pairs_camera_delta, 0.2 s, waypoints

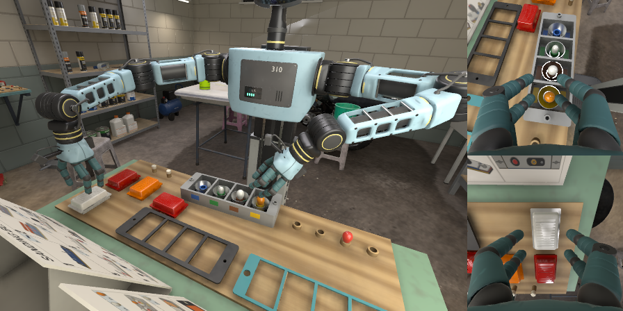R -430 77 633, -4 88 47, -91 -23 36, 63, tips 19 -40 131, 19 40 131, -19 40 131, -19 -40 131. L 72 80 609, -63 60 49, 26 -44 86, 34, tips 19 25 131, 19 -25 131, -19 -24 131, -19 24 131. Base. Camera 464, 4 -88 -47

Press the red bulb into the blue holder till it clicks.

R: position x=+0 y=+0 z=+0 grip=+1 thumb thumb_x=+0 thumb_y=+0 thumb_z=+0 index index_x=+0 index_y=+0 index_z=+0 middle middle_x=+0 middle_y=+0 middle_z=+0 ring ring_x=+0 ring_y=+0 ring_z=+0 | L: position x=+64 y=+18 z=-27 rotation rx=+0.5 ry=-2.7 rz=-2.3 grip=-1 thumb thumb_x=+0 thumb_y=-1 thumb_z=+0 index index_x=+0 index_y=+0 index_z=+0 middle middle_x=+0 middle_y=+0 middle_z=+0 ring ring_x=+0 ring_y=+0 ring_z=+0 | base forward=+0 left=+0 turn_left=+0.0
